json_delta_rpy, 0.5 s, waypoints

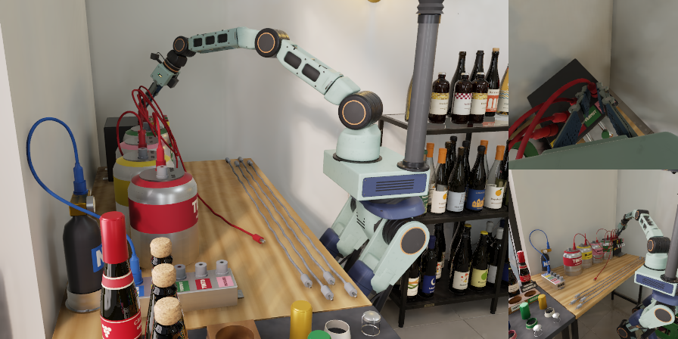R 654 -549 249, 56 -31 -77, -48 -88 0, 16. Base. Camera 671 1325 551, -22 -93 -29, -97 23 0

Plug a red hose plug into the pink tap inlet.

{"arm": {"position": {"x": -0.2, "y": 0.0, "z": -0.1}, "rotation": {"roll": 0.0, "pitch": -0.9, "yaw": 0.0}, "grip": 0.22}, "base": {"forward": -0.1, "left": 0.0, "turn_left": 0.0}}
